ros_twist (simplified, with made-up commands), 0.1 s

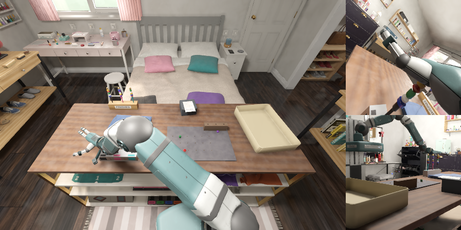R 538 542 950, 33 34 -88, 61 64 47, 90, tips 117 43 38, 27 142 98, 4 153 102. Base. Head -8 47. Camera -7 162 1680, 69 -10 -71, -14 -99 0

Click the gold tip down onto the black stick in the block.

twist: {linear: {x: 0.007, y: -0.002, z: 0.019}, angular: {x: 0.00, y: 0.00, z: 0.00}}
gripper: {position: 0.090}
thumb: {thumb_x: 0.000, thumb_y: 0.000, thumb_z: 0.000}
index: {index_x: 0.000, index_y: 0.000, index_z: 0.000}
middle: {middle_x: 0.000, middle_y: 0.000, middle_z: 0.000}
cmd_vel: {linear: {x: 0.000, y: 0.000}, angular: {z: 0.00}}
head: {pan: 0.00, tilt: 0.00}
